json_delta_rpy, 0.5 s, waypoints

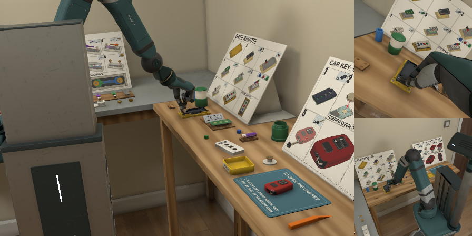R 259 -428 42, 22 -1 -98, 11 -99 4, 0, tips 15 38 126, 17 48 124, 7 44 66. Base. Camera -1242 -205 514, 94 -12 -32, -15 -99 -7

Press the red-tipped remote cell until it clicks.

{"arm": {"position": {"x": 4.6, "y": 0.2, "z": 1.2}, "rotation": {"roll": 0.0, "pitch": -0.1, "yaw": 0.1}, "grip": 0.12, "thumb": {"thumb_x": 1.0, "thumb_y": -9.1, "thumb_z": -1.0}, "index": {"index_x": -3.2, "index_y": 19.3, "index_z": 1.4}, "middle": {"middle_x": 0.0, "middle_y": -0.7, "middle_z": 8.7}}}
